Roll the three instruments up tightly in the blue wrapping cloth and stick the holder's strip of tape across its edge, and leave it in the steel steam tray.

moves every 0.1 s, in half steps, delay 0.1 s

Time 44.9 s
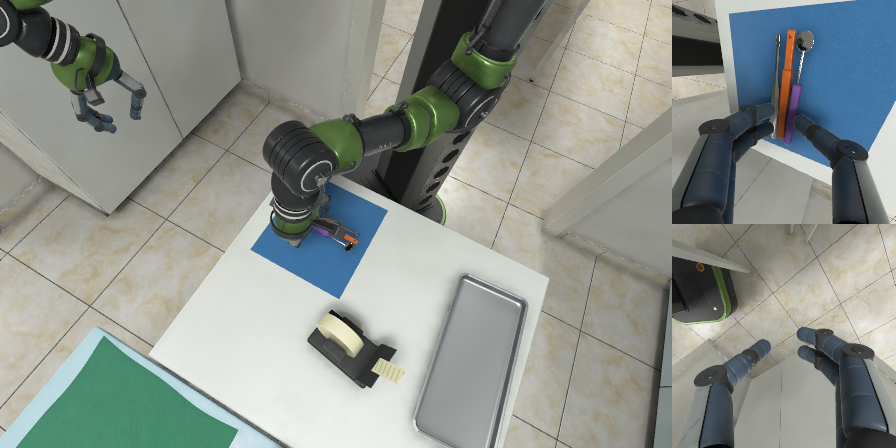C563 R407632369500600500413500451029t500477645i512522646m488522646e451545415 L496654330522590538455544422020t500519646i512482646m488482646e560613372

B504489554
B506487564
B506486569
B506485569
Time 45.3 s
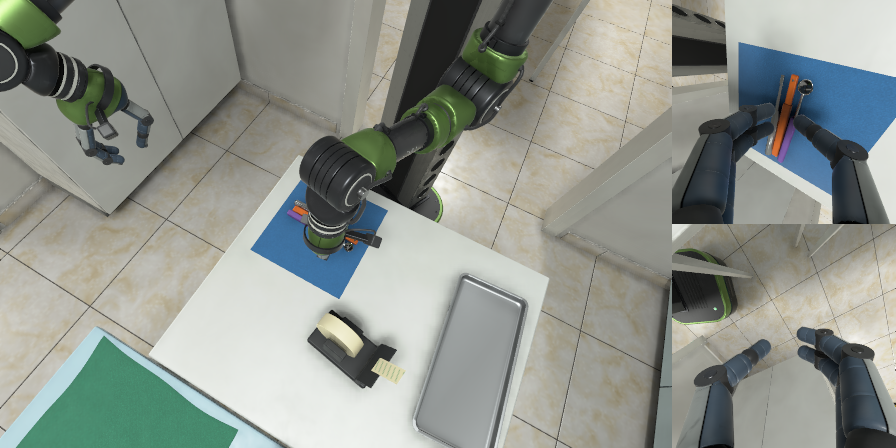C563 R415632350500600500421500438029t500477645i512522646m488522646e452545402 L508654324516590541467544417020t500519646i512482646m488482646e566613375

B505486564
B505489555
B504492542
B502495526
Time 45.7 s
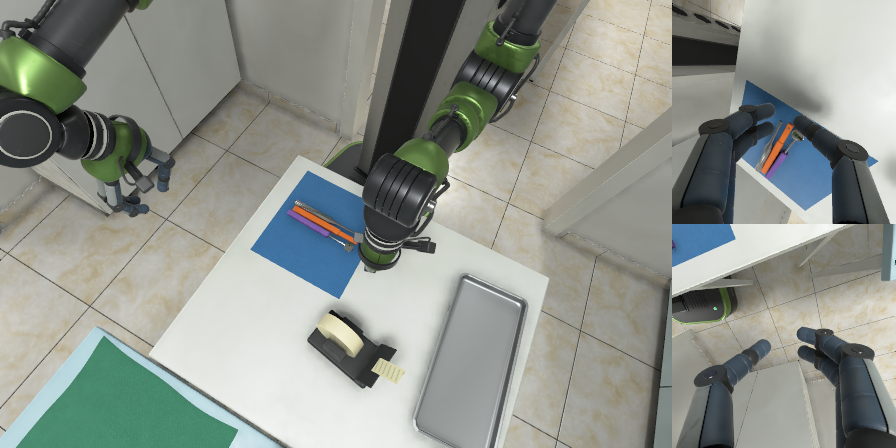C563 R431632326500600500435500424029t500477645i512522646m488522646e457545383 L527654319507590544485544412020t500519646i512482646m488482646e574613381

B501498511
hold
hold
hold
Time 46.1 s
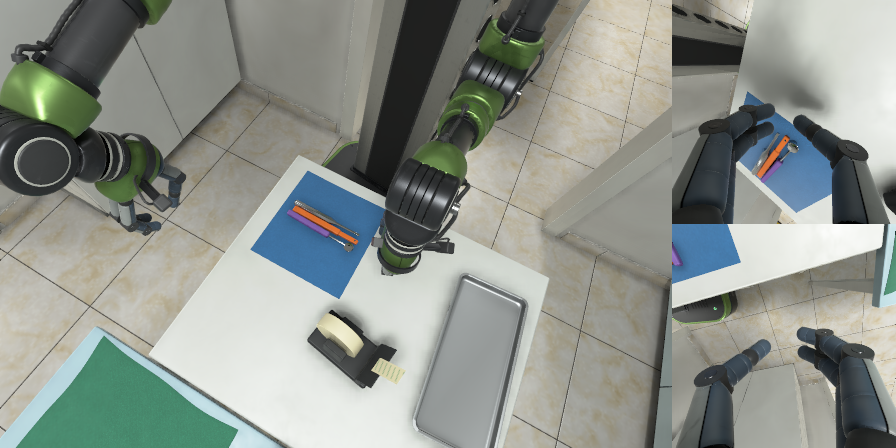C563 R434632322500600500438500422029t500477645i512522646m488522646e458545381 L531654319506590544488544411020t500519646i512482646m488482646e575613382

R501500498496510505500 L501496506500490500500t500506499i500495500m500494500
R503504490494524508500 L501494508497476500500i500494500
R509510476493548512500 L504492514494454501500
R512510479496552512500 L505490517494440501500
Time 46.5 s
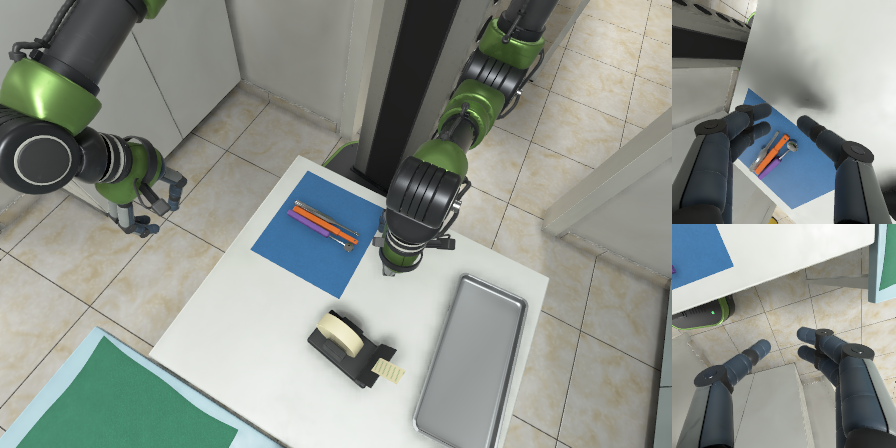C563 R434633320496600498429496430029t500477645i512522646m488522646e457541380 L530653320501590543498543410031t500524645i512477646m488477646e576613383

R510506488497538507500 L504492514496450502500
L501494508m500499500
hold
hold
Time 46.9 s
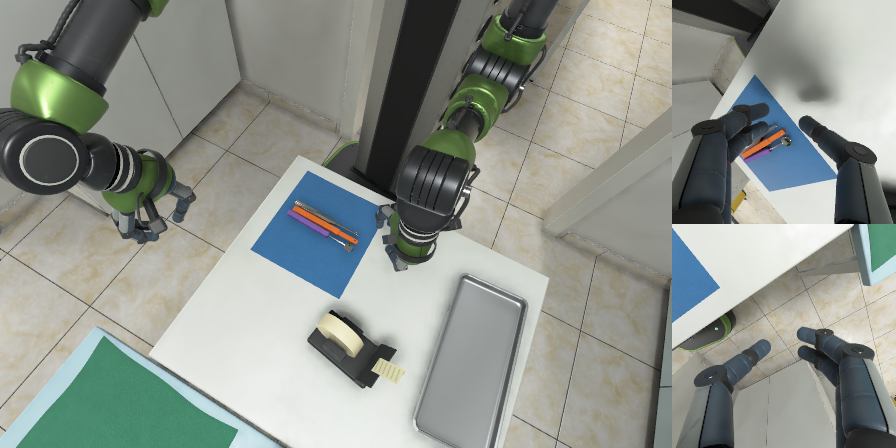C563 R435634317492600498418493443029t500477645i512522646m488522646e458541380 L531652321491591541518542411032t500525645i512476646m488476647e577613386

hold
hold
hold
hold
R503500505
